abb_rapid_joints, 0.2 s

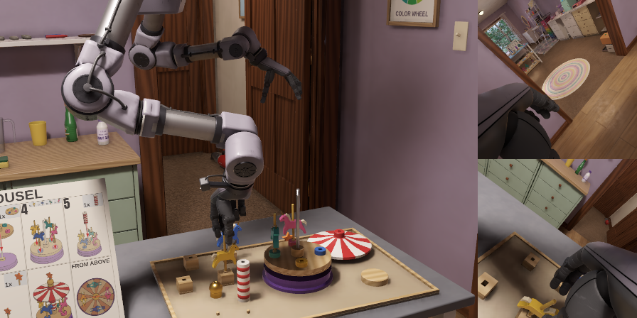R joints -31 23 110 53 -84 -104, 153 -298 121, 2 -6 -100, -29 96 -6, 34, tips 15 22 124, 23 71 125, 5 72 125, -11 40 66, -27 38 59. L joints -29 31 131 12 -59 25, 359 351 311, 7 0 -100, -100 -2 -7, 96, tips 15 12 123, 26 -105 124, 5 -106 125, -16 -106 122, -40 -102 103. Torso joints 736. Base. Camera 139 -1402 612, 4 96 -28, 100 -5 -2
T_ROB_R: MoveAbsJ [-31.2,23.3,109.8,53.4,-84.3,-104.4], vmax, fine, tool0;
T_ROB_R: g_MoveTo 34.4;
T_ROB_R: Set_thumb [14.9,22.1,124.4];
T_ROB_R: Set_index [22.7,71.5,125.5];
T_ROB_R: Set_middle [5.0,71.6,125.3];
T_ROB_R: Set_ring [-11.3,40.2,66.0];
T_ROB_R: Set_little [-27.1,37.7,59.1];
T_ROB_L: MoveAbsJ [-28.5,31.2,131.2,11.6,-59.4,24.6], vmax, fine, tool0;
T_ROB_L: g_MoveTo 96.0;
T_ROB_L: Set_thumb [15.0,12.0,123.1];
T_ROB_L: Set_index [25.9,-105.4,124.4];
T_ROB_L: Set_middle [5.0,-106.2,125.3];
T_ROB_L: Set_ring [-16.1,-106.3,121.7];
T_ROB_L: Set_little [-39.7,-102.0,103.2];
Set_torso [736.0];
Set_base [0.0,0.0,0.0];

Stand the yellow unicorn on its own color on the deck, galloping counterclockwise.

T_ROB_R: MoveAbsJ [-31.1,22.8,109.0,53.0,-84.2,-105.4], vmax, fine, tool0;
T_ROB_R: g_MoveTo 34.8;
T_ROB_R: Set_thumb [15.0,22.2,124.2];
T_ROB_R: Set_index [22.5,71.7,125.5];
T_ROB_R: Set_middle [5.0,71.4,125.1];
T_ROB_R: Set_ring [-11.3,40.2,66.2];
T_ROB_R: Set_little [-27.1,37.7,59.2];
